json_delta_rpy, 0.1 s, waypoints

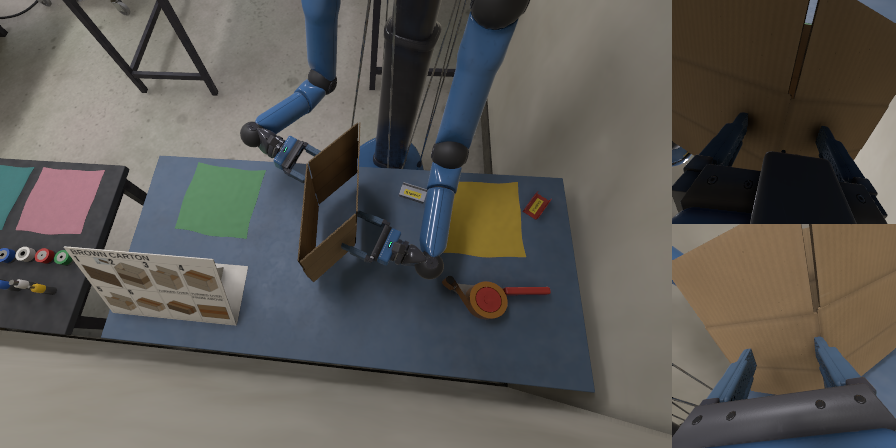R 433 -90 209, 8 98 -18, 99 -10 -8, 78. L 563 84 198, -4 -100 2, 100 -4 -2, 94. Base. Camera 833 208 1067, -29 -19 -94, -41 91 -6

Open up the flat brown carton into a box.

{"right": {"position": {"x": 0.6, "y": 1.4, "z": 0.0}, "rotation": {"roll": -0.2, "pitch": -0.5, "yaw": 0.7}, "grip": 0.84}, "left": {"position": {"x": -0.9, "y": -3.2, "z": 0.4}, "rotation": {"roll": 0.0, "pitch": -0.5, "yaw": -0.2}}}
